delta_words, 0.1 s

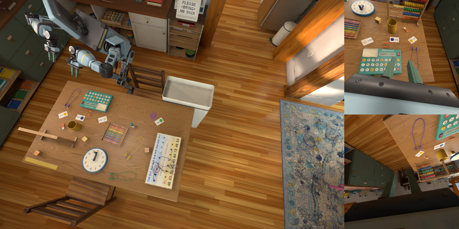R -1057 1100 923, -31 71 -64, 90 0 -43, 32. L -820 1100 768, -30 71 -64, -91 0 42, 32. Base. Camera 1417, 3 94 34, 100 -4 0

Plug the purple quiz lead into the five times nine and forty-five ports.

R right 1 tipaway 0 L right 1 tipaway 0 B532483518
